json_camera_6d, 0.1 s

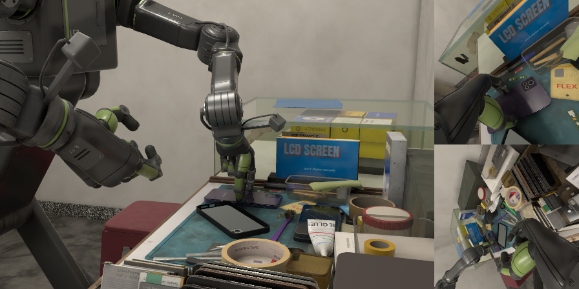R -99 -10 656, 30 -20 93, 56 83 0, 13, tips 18 27 107, 18 67 108, 6 44 74, -10 40 66, -21 39 60. L 56 102 1063, 1 98 21, -26 21 -94, 54, tips 14 -15 124, 24 -83 125, 7 -86 125, -10 -42 58, -22 -41 53. Base. Camera 349, -1 -98 -21
{"right": {"position": [-0.099, -0.010, 0.656], "rotation": [0.775, -0.520, -0.360, 0.558, 0.830, 0.000], "gripper": 0.013, "thumb": [0.018, 0.027, 0.107], "index": [0.018, 0.067, 0.108], "middle": [0.006, 0.044, 0.074], "ring": [-0.010, 0.040, 0.066], "little": [-0.021, 0.039, 0.060]}, "left": {"position": [0.056, 0.102, 1.063], "rotation": [0.966, 0.044, -0.256, -0.259, 0.208, -0.943], "gripper": 0.054, "thumb": [0.014, -0.015, 0.124], "index": [0.024, -0.083, 0.125], "middle": [0.007, -0.086, 0.125], "ring": [-0.010, -0.042, 0.058], "little": [-0.022, -0.041, 0.053]}, "base": [0.000, 0.000, 0.000]}

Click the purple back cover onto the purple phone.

{"right": {"position": [-0.099, -0.010, 0.656], "rotation": [0.775, -0.520, -0.360, 0.558, 0.830, 0.000], "gripper": 0.013, "thumb": [0.018, 0.026, 0.107], "index": [0.018, 0.067, 0.108], "middle": [0.006, 0.044, 0.073], "ring": [-0.010, 0.040, 0.065], "little": [-0.021, 0.040, 0.060]}, "left": {"position": [0.056, 0.102, 1.063], "rotation": [0.966, 0.043, -0.256, -0.259, 0.209, -0.943], "gripper": 0.072, "thumb": [0.015, -0.002, 0.124], "index": [0.023, -0.091, 0.125], "middle": [0.007, -0.090, 0.125], "ring": [-0.010, -0.041, 0.065], "little": [-0.021, -0.040, 0.056]}, "base": [0.000, 0.000, 0.000]}
